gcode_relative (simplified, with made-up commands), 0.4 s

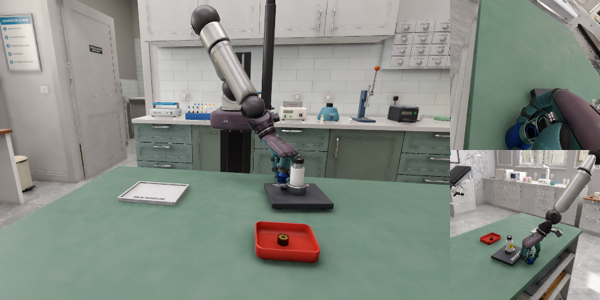R 486 191 863, 0 0 -100, 56 83 0, 28, tips 15 25 124, 24 69 125, 6 68 125, -10 40 62, -21 39 56. Camera 1222 89 1131, -96 -11 -25, -11 99 1

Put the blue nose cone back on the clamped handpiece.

G91 G1 X-0.1 Y0.2 Z39.8 A0.0 B0.1 C10.2 S13.7
M100 (ring) 0.1 0.9 -3.0
M100 (little) -0.6 0.3 -2.2
